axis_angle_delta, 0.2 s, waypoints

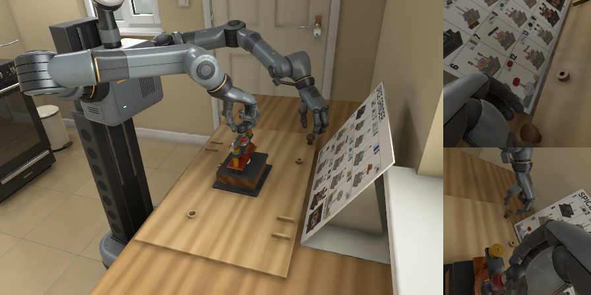R 598 -82 190, -1 -1 -100, 54 84 -1, 19, tips 17 31 123, 25 66 124, 6 67 124, -13 40 61. L 715 193 76, 0 0 -100, -87 49 0, 41, tips 16 -18 124, 26 -76 125, 6 -76 125, -13 -40 66. Base. Camera 1003 -778 610, -48 71 -52, 85 53 -7

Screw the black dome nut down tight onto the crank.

right position: 0.1 -0.1 0.0; rotation: 0.01 0.00 -1.00 21.0; gripper: 0.4; thumb: 0.1 1.2 -0.4; index: -0.1 -0.7 -0.2; middle: 0.0 -0.9 -0.3; ring: 0.0 0.1 -0.3
left position: 0.1 0.1 0.0; gripper: 4.2; thumb: 0.0 0.0 0.0; index: 0.0 0.0 0.0; middle: 0.0 0.0 0.0; ring: 0.0 0.0 0.0
base: 0.0 0.0 -0.1
